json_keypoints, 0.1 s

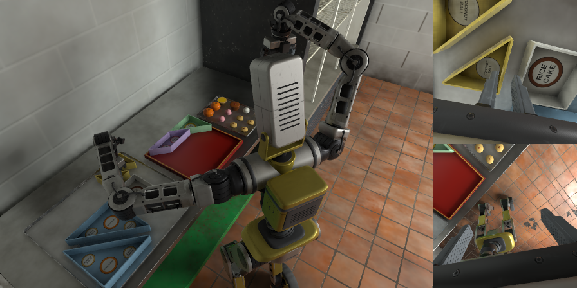R 363 -176 433, 0 0 -100, 0 -100 0, 110. L 409 523 69, 0 0 -100, -85 -53 0, 22. Base. Camera -485 455 1031, 65 -28 -70, -41 -91 -1
{"right": {"points": [362.7, -175.8, 552.5, 362.7, -110.7, 432.6, 362.8, -240.7, 432.5]}, "left": {"points": [408.6, 523.1, 188.6, 391.1, 511.8, 68.6, 426.6, 533.9, 68.6]}, "base": [0.0, 0.0, 0.000]}

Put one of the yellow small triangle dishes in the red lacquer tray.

{"right": {"points": [363.0, -176.0, 552.4, 363.0, -110.9, 432.5, 363.0, -240.9, 432.4]}, "left": {"points": [406.5, 529.4, 185.6, 388.8, 518.4, 65.6, 424.2, 540.6, 65.7]}}
